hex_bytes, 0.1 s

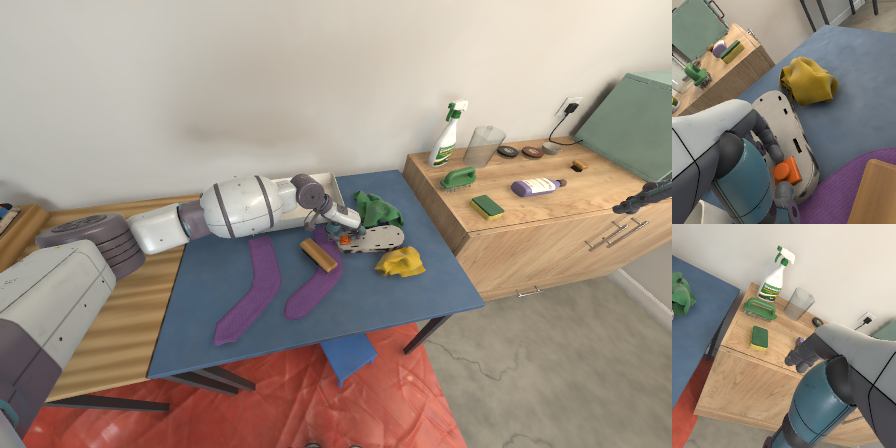R 609 329 267, 0 100 0, 5 0 100, 119, tips 21 -14 152, 30 130 154, 6 130 155. L 33 632 487, -1 100 5, -99 0 -12, 16, tips 23 -32 134, 26 -81 135, 8 -56 79. Base. Head 3 49. Camera 659, 0 75 66, 100 0 0

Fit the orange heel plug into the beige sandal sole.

80080080080080080000080080080080080080080080080080180481181180D7FDFE9800800800800800800800800800800800800800800
